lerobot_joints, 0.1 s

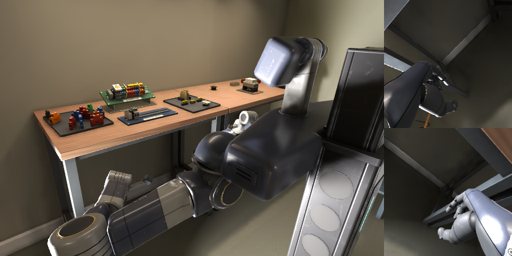R joints 22 29 0 103 14 -97 -17, 509 -322 649, 0 0 -100, 100 1 0, 23, tips 15 20 124, 15 73 125, 7 44 75, -9 40 66, -21 39 60. L joints 81 84 -109 108 60 -38 28, 467 305 604, 3 -1 -100, -98 21 -3, 23, tips 15 -20 125, 15 -73 126, 6 -44 74, -10 -40 66, -21 -39 59. Torso joints 290. Base. Camera -220 563 1235, 69 -61 -39, -65 -76 3
{"right_j1.pos": 22.4, "right_j2.pos": 29.4, "right_j3.pos": -0.1, "right_j4.pos": 103.0, "right_j5.pos": 13.8, "right_j6.pos": -97.0, "right_j7.pos": -16.6, "right_grip.pos": 24, "right_thumb_x.pos": 14.8, "right_thumb_y.pos": 20.5, "right_thumb_z.pos": 124.5, "right_index_x.pos": 14.9, "right_index_y.pos": 73.2, "right_index_z.pos": 125.1, "right_middle_x.pos": 6.6, "right_middle_y.pos": 43.7, "right_middle_z.pos": 74.6, "right_ring_x.pos": -9.5, "right_ring_y.pos": 40.3, "right_ring_z.pos": 66.3, "right_little_x.pos": -21.1, "right_little_y.pos": 38.8, "right_little_z.pos": 59.6, "left_j1.pos": 80.6, "left_j2.pos": 83.7, "left_j3.pos": -108.7, "left_j4.pos": 108.0, "left_j5.pos": 59.8, "left_j6.pos": -38.1, "left_j7.pos": 28.4, "left_grip.pos": 24, "left_thumb_x.pos": 14.6, "left_thumb_y.pos": -20.2, "left_thumb_z.pos": 124.6, "left_index_x.pos": 15.2, "left_index_y.pos": -73.0, "left_index_z.pos": 125.8, "left_middle_x.pos": 5.8, "left_middle_y.pos": -43.9, "left_middle_z.pos": 74.1, "left_ring_x.pos": -10.1, "left_ring_y.pos": -40.2, "left_ring_z.pos": 65.9, "left_little_x.pos": -21.1, "left_little_y.pos": -38.8, "left_little_z.pos": 59.3, "t1.pos": 290.5, "forward.pos": 0.0, "left.pos": 0.0, "turn_left.pos": 0.0}

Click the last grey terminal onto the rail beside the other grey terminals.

{"right_j1.pos": 22.2, "right_j2.pos": 20.9, "right_j3.pos": -0.4, "right_j4.pos": 109.3, "right_j5.pos": 14.8, "right_j6.pos": -95.3, "right_j7.pos": -18.0, "right_grip.pos": 24, "right_thumb_x.pos": 14.7, "right_thumb_y.pos": 20.6, "right_thumb_z.pos": 124.5, "right_index_x.pos": 14.4, "right_index_y.pos": 72.8, "right_index_z.pos": 125.1, "right_middle_x.pos": 6.5, "right_middle_y.pos": 43.0, "right_middle_z.pos": 74.3, "right_ring_x.pos": -9.5, "right_ring_y.pos": 40.3, "right_ring_z.pos": 66.4, "right_little_x.pos": -20.7, "right_little_y.pos": 38.9, "right_little_z.pos": 59.1, "left_j1.pos": 80.6, "left_j2.pos": 83.7, "left_j3.pos": -108.7, "left_j4.pos": 108.0, "left_j5.pos": 59.8, "left_j6.pos": -38.1, "left_j7.pos": 28.4, "left_grip.pos": 25, "left_thumb_x.pos": 14.7, "left_thumb_y.pos": -20.3, "left_thumb_z.pos": 124.6, "left_index_x.pos": 15.0, "left_index_y.pos": -73.5, "left_index_z.pos": 125.8, "left_middle_x.pos": 5.7, "left_middle_y.pos": -44.0, "left_middle_z.pos": 74.3, "left_ring_x.pos": -10.2, "left_ring_y.pos": -40.3, "left_ring_z.pos": 66.1, "left_little_x.pos": -21.0, "left_little_y.pos": -38.9, "left_little_z.pos": 58.5, "t1.pos": 290.5, "forward.pos": -0.1, "left.pos": 0.0, "turn_left.pos": 0.0}
